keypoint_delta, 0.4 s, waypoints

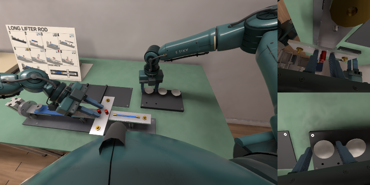R 56 440 389, -1 100 0, 100 1 6, 62. L -158 366 216, 72 70 -7, 10 0 99, 28. Base. Head -10 50. Camera 485, 0 77 64, 100 0 0

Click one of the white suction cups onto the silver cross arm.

R499500501544501501459501497 L501508498497504501497504501 B500500500
